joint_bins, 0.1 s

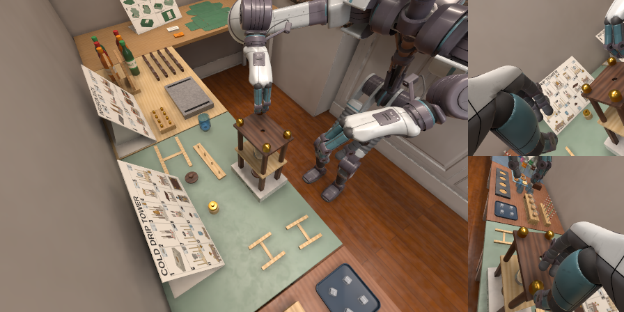R joints 92 46 -48 114 80 -81 6, 675 -108 357, 2 2 -100, 60 80 3, 34, tips 22 31 153, 34 85 155, 9 85 154. L joints 135 68 -101 126 66 -47 47, 682 188 397, 28 -16 -95, -86 40 -32, 30, tips 22 -34 152, 33 -84 154, 9 -83 154. Torso joints 469. Base. Camera 1063 317 861, -31 -49 -82, -81 58 -4

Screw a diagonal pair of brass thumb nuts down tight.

127 127 127 123 134 128 116 73 128 128 128 128 128 128 128 128 128 126 124 128 129 122 118 145 73 128 128 128 128 128 128 128 128 128 131 128 128 128
